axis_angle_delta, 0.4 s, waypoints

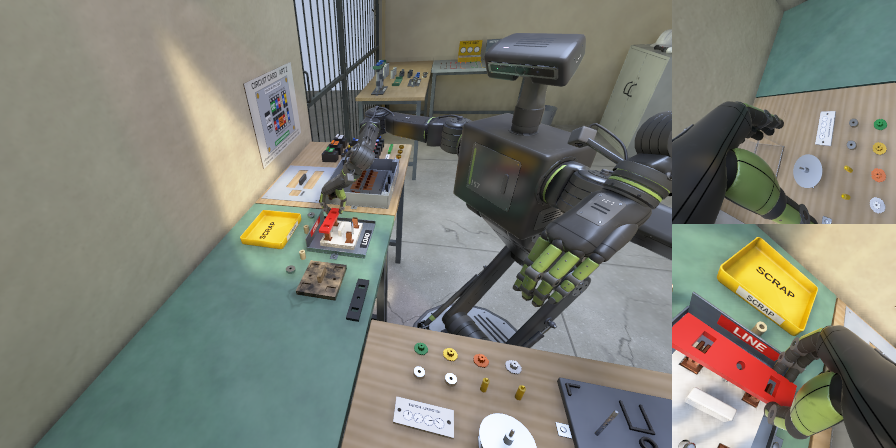R 452 -315 928, 1 2 -100, 80 -60 0, 28, tips 15 25 124, 24 69 125, 6 68 125, -10 43 56, -22 42 51. L 337 372 1172, 0 0 -100, -100 0 0, 96, tips 15 12 123, 21 -106 124, 4 -106 125, -13 -107 122, -28 -104 102. Base. Camera 739 587 1537, -25 -78 -58, -93 36 -8

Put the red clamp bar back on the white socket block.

right position: 0.0 0.0 -1.0; rotation: 0.50 -0.82 -0.30 0.1; gripper: 1.4; thumb: 0.3 2.3 -0.7; index: -0.2 -1.2 -0.3; middle: 0.0 -1.3 -0.5; ring: 0.0 -0.1 0.0; little: 0.1 -0.1 0.1
left position: 0.0 0.0 0.0
